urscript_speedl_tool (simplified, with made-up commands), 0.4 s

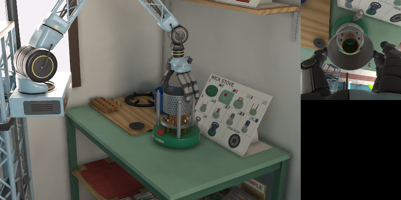R 129 673 1944, 2 100 -1, 69 -2 -73, 123, tips 0 -75 176, 30 94 176, 0 71 179, -30 94 176. Base. Camera 1717, 0 34 94, 100 -1 0

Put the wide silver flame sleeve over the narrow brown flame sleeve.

speedl(in_tool([-0.004, -0.003, 0.085, -0.01, 0.02, 0.00]), a=5)
rq_move(74)
set_thumb([0.000, 0.000, 0.000])
set_index([0.000, 0.000, 0.000])
set_middle([0.000, 0.000, 0.000])
set_ring([0.000, 0.000, 0.000])
set_base([0.000, 0.000, 0.000])
